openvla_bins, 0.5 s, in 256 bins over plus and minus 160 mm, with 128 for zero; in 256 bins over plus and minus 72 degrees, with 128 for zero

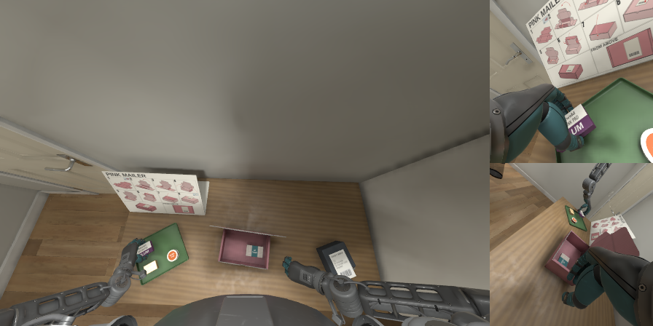R 203 426 667, 10 24 96, -98 -14 14, 25, tips 15 27 124, 20 67 125, 4 67 125, -13 68 122. L -490 421 794, 0 35 94, 43 84 -32, 47, tips 16 -14 124, 21 -76 125, 4 -76 125, -13 -75 122. Base. Head 0 69. Camera 950, 0 -36 -93

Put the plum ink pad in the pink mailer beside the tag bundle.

128 128 128 128 128 128 67 128 128 128 128 128 128 128 128 128 128 128 128 203 113 92 128 132 138 86 127 128 128 128 128 128 128 128 128 128 128 128 128 128 128 128 128
